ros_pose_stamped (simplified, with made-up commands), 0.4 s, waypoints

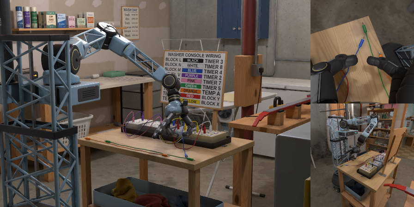R 465 -367 88, -34 -38 -86, -84 54 9, 20, tips 0 -23 158, 30 124 157, 0 21 160, -30 125 157. Base. Camera -1437 -1426 607, 83 53 -16, 53 -85 -1
pose: {position: {x: 0.4647, y: -0.3674, z: 0.0875}, orientation: {x: 0.474, y: -0.840, z: 0.087, w: 0.251}}
gripper: {position: 0.0202}
thumb: {thumb_x: 0.0000, thumb_y: -0.0225, thumb_z: 0.1580}
index: {index_x: 0.0303, index_y: 0.1244, index_z: 0.1570}
middle: {middle_x: 0.0000, middle_y: 0.0209, middle_z: 0.1598}
ring: {ring_x: -0.0303, ring_y: 0.1247, ring_z: 0.1568}
base: {forward: 0.0000, left: 0.0000, turn_left: 0.000}

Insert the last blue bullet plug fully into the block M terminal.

pose: {position: {x: 0.4416, y: -0.4012, z: 0.0500}, orientation: {x: 0.302, y: -0.863, z: 0.052, w: 0.401}}
gripper: {position: 0.0196}
thumb: {thumb_x: 0.0000, thumb_y: -0.0224, thumb_z: 0.1581}
index: {index_x: 0.0303, index_y: 0.1254, index_z: 0.1564}
middle: {middle_x: 0.0000, middle_y: 0.0210, middle_z: 0.1596}
ring: {ring_x: -0.0303, ring_y: 0.1245, ring_z: 0.1575}
